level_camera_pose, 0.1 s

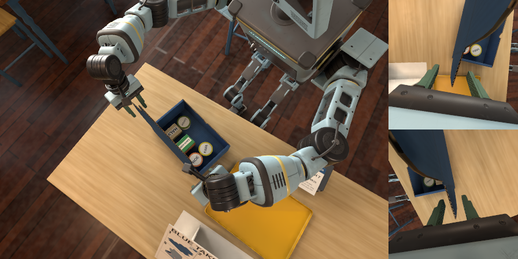R -219 742 337, 23 95 -19, -73 3 -69, 40. L 12 742 86, -19 95 24, 73 -2 69, 66. Base. Camera 946, -2 94 33, 100 2 0
R445686334523595481427503431040 L503685272481595524573498569066 B500500500

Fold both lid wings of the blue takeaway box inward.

hold
